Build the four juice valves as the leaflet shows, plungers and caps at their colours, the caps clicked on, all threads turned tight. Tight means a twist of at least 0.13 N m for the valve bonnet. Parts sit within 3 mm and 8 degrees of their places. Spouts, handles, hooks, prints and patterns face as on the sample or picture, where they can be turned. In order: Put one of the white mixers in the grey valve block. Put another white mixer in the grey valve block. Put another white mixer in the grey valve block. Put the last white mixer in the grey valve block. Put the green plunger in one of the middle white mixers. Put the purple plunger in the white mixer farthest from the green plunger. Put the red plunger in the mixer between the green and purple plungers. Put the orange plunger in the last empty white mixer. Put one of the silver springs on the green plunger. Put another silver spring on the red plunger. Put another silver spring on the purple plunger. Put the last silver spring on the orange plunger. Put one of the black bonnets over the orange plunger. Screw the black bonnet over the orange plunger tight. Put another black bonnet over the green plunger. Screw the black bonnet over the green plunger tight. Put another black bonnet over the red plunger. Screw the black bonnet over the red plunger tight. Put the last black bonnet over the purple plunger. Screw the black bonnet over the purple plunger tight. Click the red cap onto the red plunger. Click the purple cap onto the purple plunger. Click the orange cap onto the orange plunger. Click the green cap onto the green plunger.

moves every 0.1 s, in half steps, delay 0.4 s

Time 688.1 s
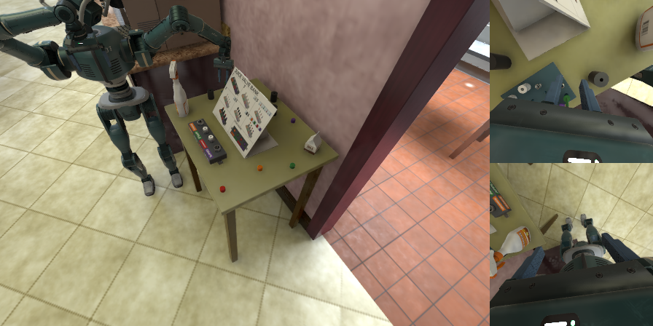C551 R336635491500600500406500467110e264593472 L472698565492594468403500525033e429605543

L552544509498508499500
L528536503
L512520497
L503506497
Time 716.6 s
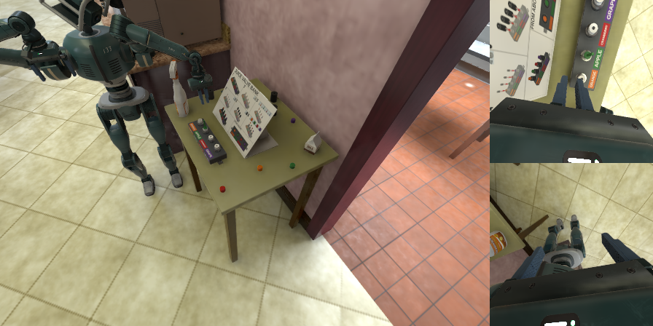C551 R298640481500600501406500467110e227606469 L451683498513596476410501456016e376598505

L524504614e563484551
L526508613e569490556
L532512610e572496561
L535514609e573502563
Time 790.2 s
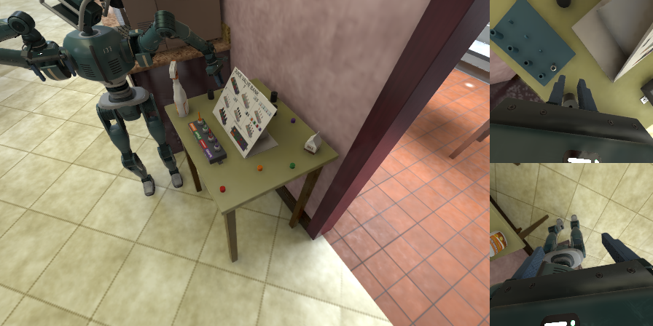C551 R298640481500600501406500467110e227606470 L470703565531594486459500409024e421606527

L499506498499498498500
L499500498
L499500498500500500500
L500500500
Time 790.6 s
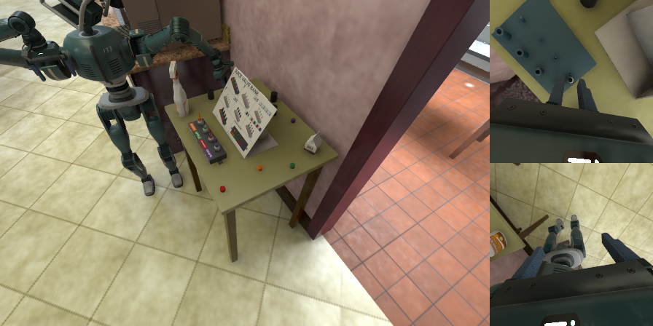C551 R298640481500600501406500467110e227606470 L476714571532594487462500407024e428612532

hold
hold
hold
L500516500
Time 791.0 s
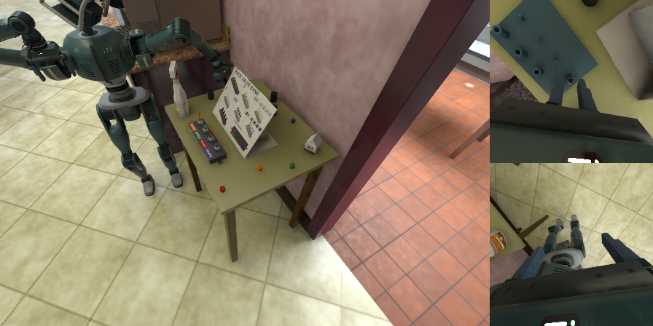C551 R298640481500600501406500467110e227606470 L475715571533594487463500407024e428612532

L500534500
L500540500e517516516
L500534500
L500520500
hold
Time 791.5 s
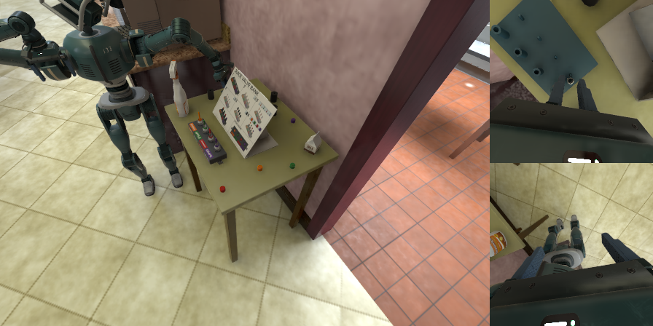C551 R298640481500600501406500467110e227606470 L476716571533593487463500407024e429613532

hold
L500500500500500500487
hold
hold
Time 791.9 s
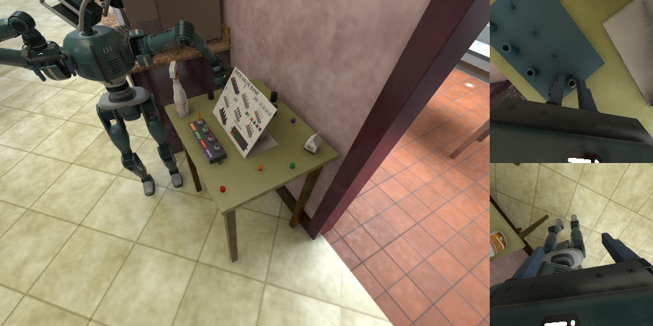C551 R298640481500600501406500467110e227606470 L476723571533593487463500407024e432616535

hold
L500500500500500500496
hold
hold
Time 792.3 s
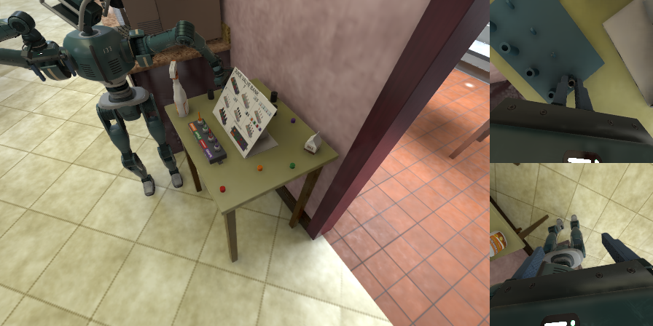C551 R298640481500600501406500467110e227606470 L476723571533593487463500407014e432616535

hold
L500480500
L498456499500502500500
L490432484501508502500
L479418466502514501500
L467422447503524503500
L459434432503532505500
L455446425503534505500
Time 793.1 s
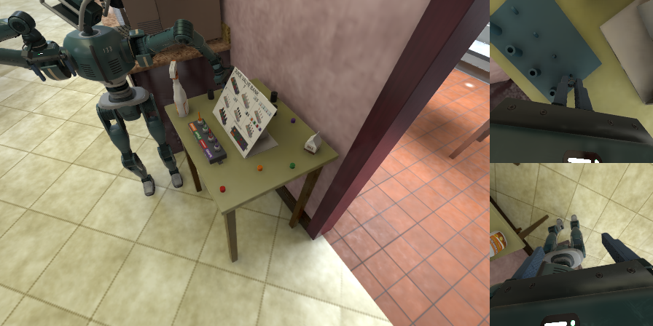C551 R299640481500600501406500467110e227606470 L476718571533593487462500407014e430613534

L454456423503536503500
L456464423501536504500
L458468422499536504500
L460472422499536502500
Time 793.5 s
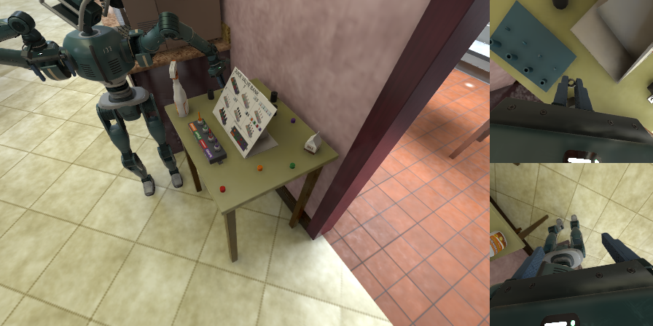C551 R298640481500600501406500467110e227606470 L469701560528594484447502415014e416603523

L464474419501536502500e437484482
L466478418501536502500
L468480418498536501500
L471484417496536501500
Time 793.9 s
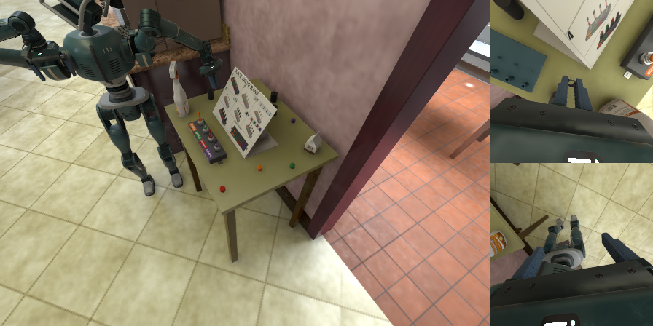C551 R298640481500600501406500467110e227606470 L459693543521595479426501433014e400598515

L473488416496536501500
L473490414496536499500
L475492414496536499500
L475494416494536500500e478500496
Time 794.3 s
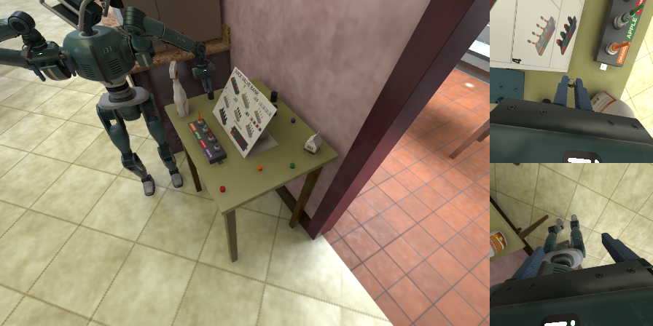C551 R298640481500600501406500467110e227606470 L450687523513595473409501459014e384595510

L476500419494534500500e482500496
L481506439495526497500e490504494
L487512460496516499500
L494510479498508501500
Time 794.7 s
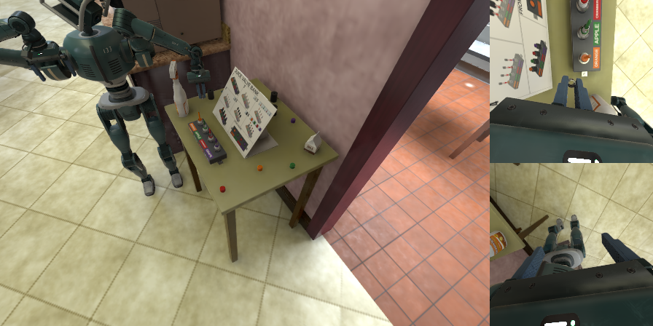C551 R298640481500600501406500467110e227606470 L445685506506595469402501482014e378596507

L498504494
hold
hold
hold
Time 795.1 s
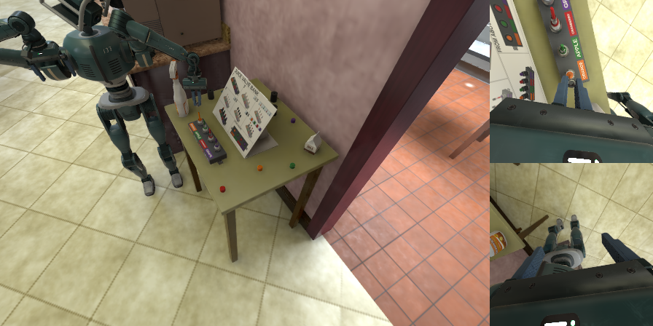C551 R298640481500600501406500467110e227606470 L440686492500594465400501502014e376597506

hold
hold
L502512499
L502524499
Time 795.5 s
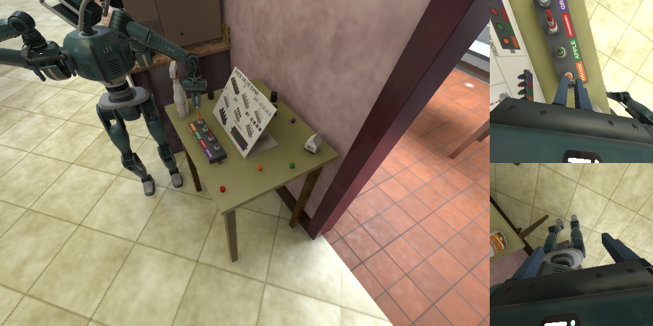C551 R298640481500600501406500467110e227606470 L440686492500594465400501503014e376597506

L502532499
L500534500
L500526500
L501518502
hold
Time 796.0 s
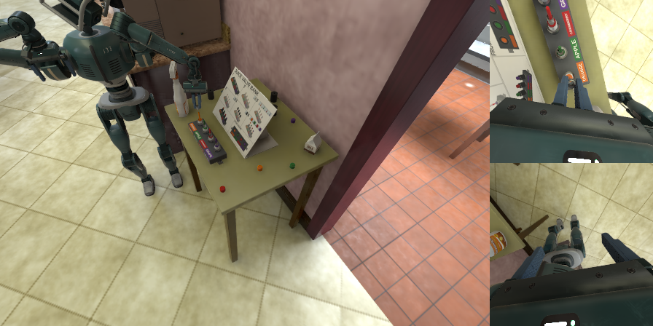C551 R298640481500600501406500467110e227606470 L440690491500594465400501503014e377598505

L500502500
hold
hold
L500514500
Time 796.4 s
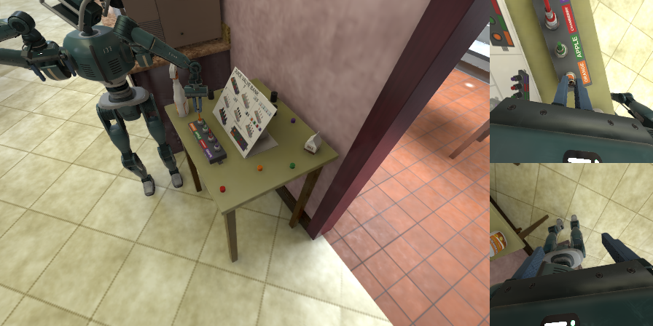C551 R298640481500600501406500467110e227606470 L440695491500594465400501503014e380600504

L500530500
L500540500
L500542500
L498536501
L498526501499500498510
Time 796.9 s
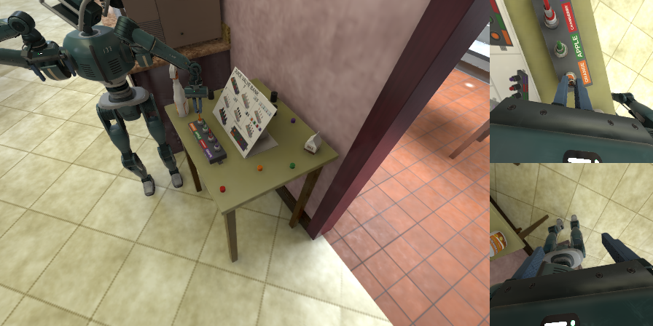C551 R298640481500600501406500467110e227606470 L440698491500594465400501503014e381602503

L500514500
hold
hold
hold
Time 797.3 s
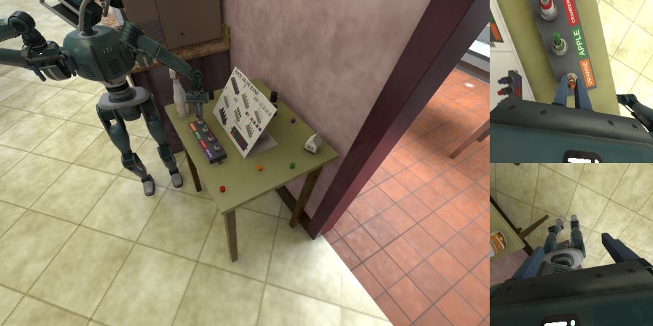C551 R298640481500600501406500467110e227606470 L440706491501594465400502503018e384606501

hold
L501480502e494484510
L502458508502500501500
L504440532504500501500
L509436558508500500504
L513456586513500501500
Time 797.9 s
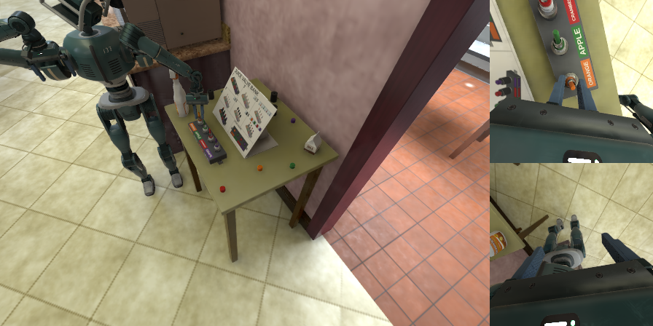C551 R298640481500600501406500467110e227606470 L440707491501594465400502503024e384606501

L518484607515500500505
L521506617515500500500e547492521
L519518617515500500505e557498520
L517524618516500500500e559506519
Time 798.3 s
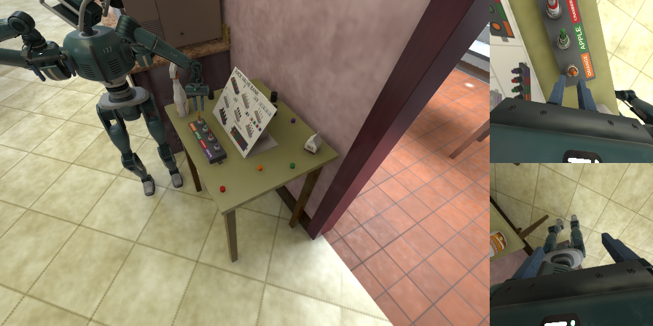C551 R298640481500600501406500467110e227606470 L441695498501595468400502503027e381600505

L515526618518500499506e559512519
L513524617516500500500e562514523
L509524618516500500505e563516527
L502528613516500500500e558516530
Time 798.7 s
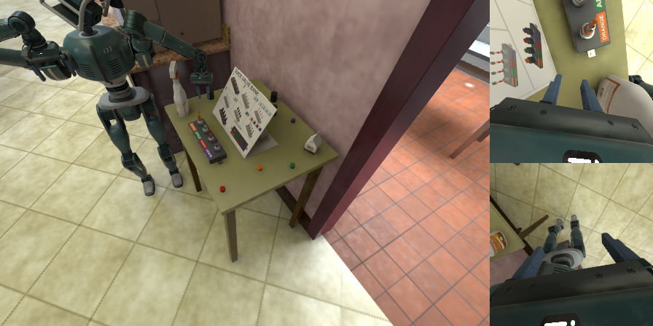C551 R299640481500600501406500467110e227606469 L446695523501598478400501503037e390598509

L496528600515500500505e553518529
L496528569511500501500e542516524
L498528538506500500500
L500518515504500499500
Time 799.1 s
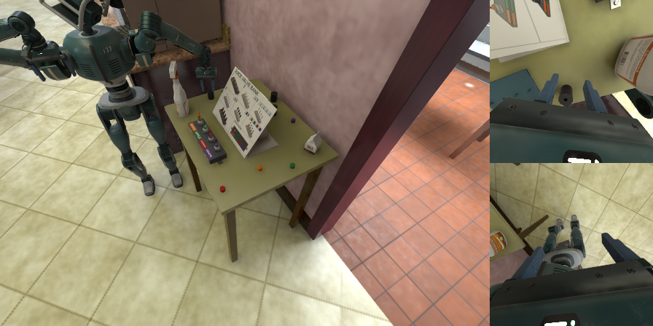C551 R298640481500600501406500467110e227606470 L449701552501600492400501503048e407601517

hold
hold
L499500498
hold
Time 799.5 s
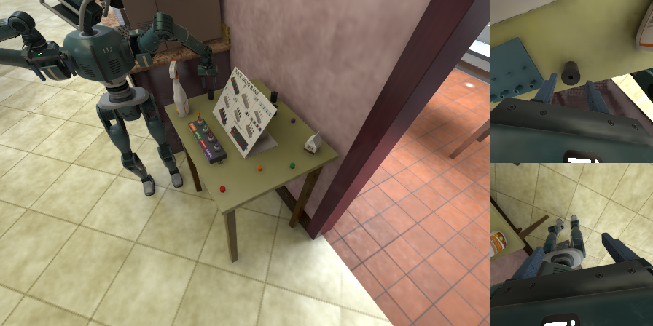C551 R298640481500600501406500467110e227606470 L448707565500600498400500503053e414604521

hold
L500500500
hold
hold
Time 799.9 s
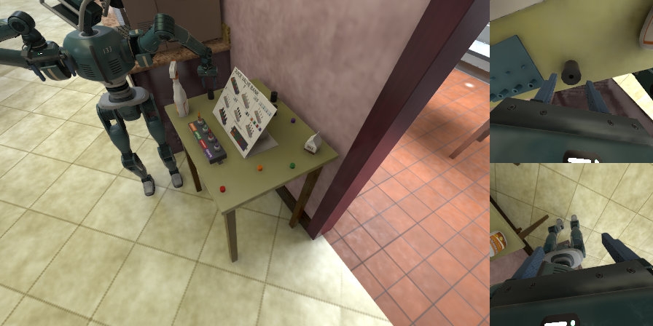C551 R298640481500600501406500467110e227606470 L448708566501600499400501503053e414604520

L500516500
L500532500
L500540500
L500540500
L500536500
L500530500
L500518500
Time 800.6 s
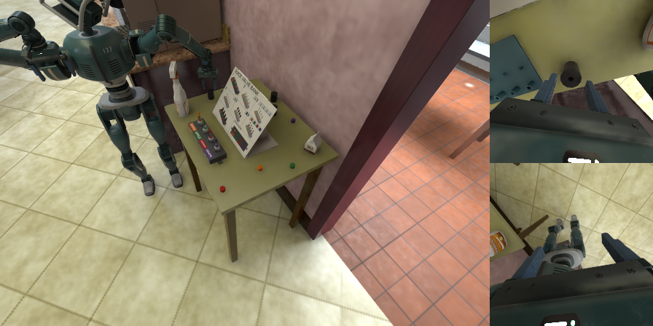C551 R298640481500600501406500467110e227606470 L448711566501600499400501503053e416605521

hold
hold
L500500500500500500485
hold
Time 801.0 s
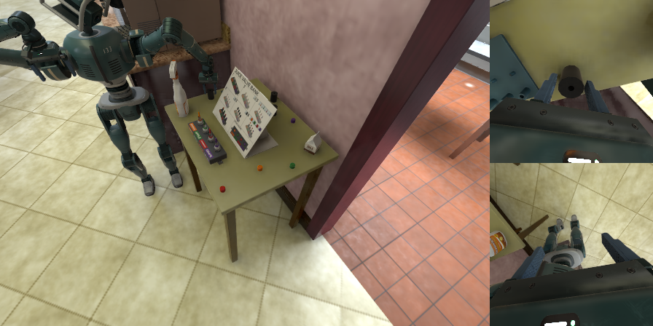C551 R298640481500600501406500467110e227606470 L448719566501600499400501503053e421609523

hold
hold
hold
L500498500500500500495
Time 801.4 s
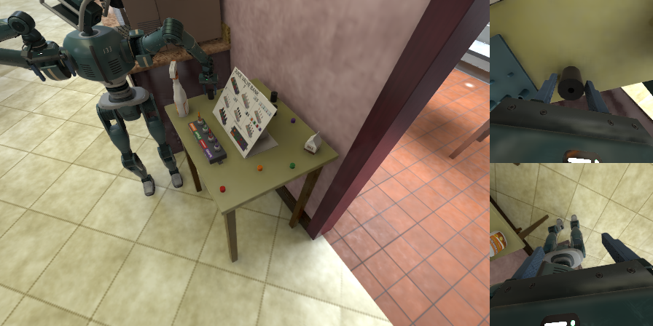C551 R298640481500600501406500467110e227606470 L448720566501600499400501503044e421610524

hold
L500500500
hold
L500498500
L499480498
L499460490500504500500
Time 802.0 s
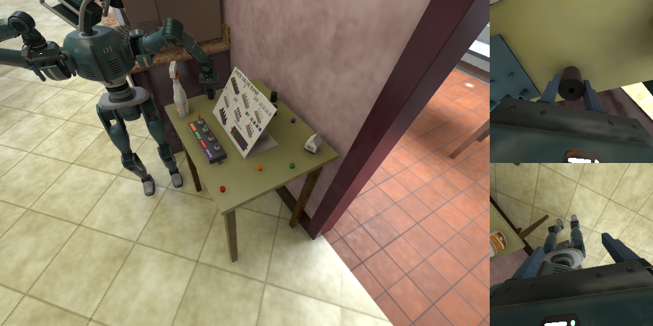C551 R298640481500600501406500467110e227606470 L448720566501600499400501503042e421610524

L497446468500518500500
L498440445500530500500
L499442434500536500500
L496450431500538500500
L496458431500538500500
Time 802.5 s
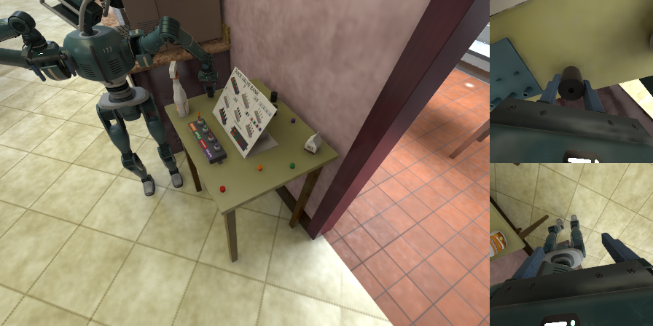C551 R299640481500600501406500467110e227606470 L448714564501600499400501506042e418607522

L496462431499538502500
L496464431498538501500e446482485
L496468431500538500500e449484487
L493472429500538500500
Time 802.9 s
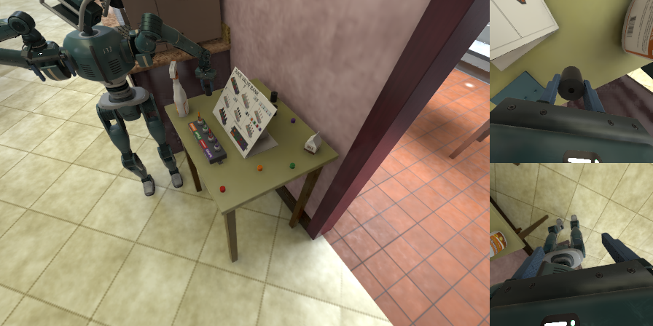C551 R298640481500600501406500467110e227606470 L447702549501600499406501533042e403601513

L493476429500538500500
L491478430498538501500
L492480432498538501500
L492482432500538500500
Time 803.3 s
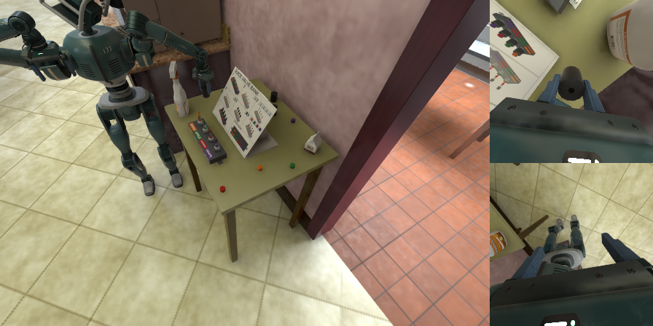C551 R298640481500600501406500467110e227606469 L446693532501600499422501562042e388598508

L491484430500536500500
L490486430500536500500
L490488432500538500500
L490490430498538501500e485500500
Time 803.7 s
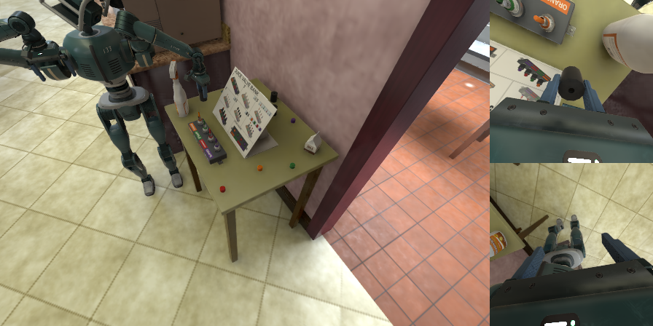C551 R298640481500600501406500467110e227606469 L444689517501600499443501582042e379597506

L490494432498536501500e492500500
L494502446500530500500
L496510462500522500500
L497510480
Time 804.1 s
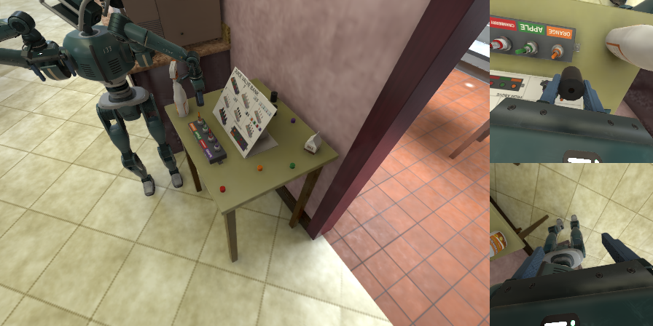C551 R298640481500600501406500467110e227606469 L442686503501600500465501594042e375598504

hold
L500500500
hold
L500500500500502500500
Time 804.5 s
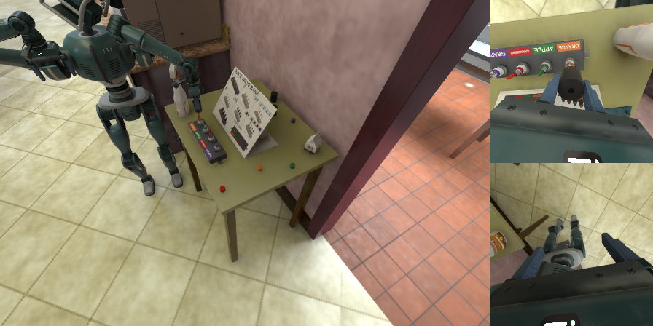C551 R298640481500600501406500467110e227606470 L440687492501600500485501599042e373599503

hold
L500500500500500500500
hold
hold
L500514500
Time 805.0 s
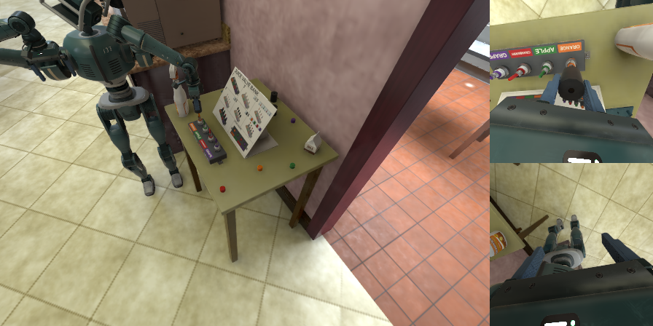C551 R298640481500600501406500467110e227606470 L440687492501600499486501599042e373600503

L501530502
L501542502
L500546500
L502544499
L500540500
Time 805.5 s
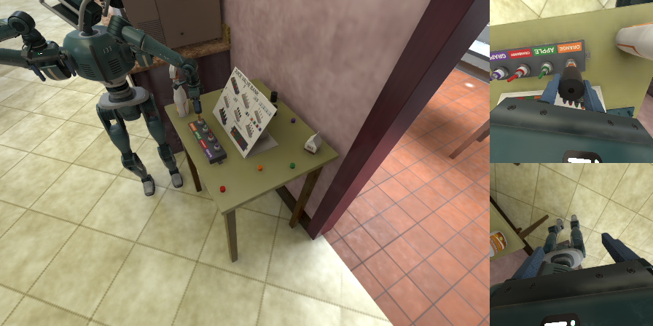C551 R298640481500600501406500467110e227606469 L440689492501600499486501599042e374600503

L500530500
L500520500
L500510500
hold
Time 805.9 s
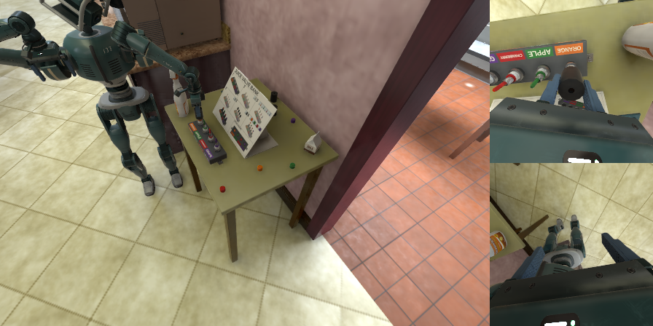C551 R298640481500600501406500467110e227606470 L440699492500600499486501599042e377604501

hold
L500508500
L500516500
L499520498
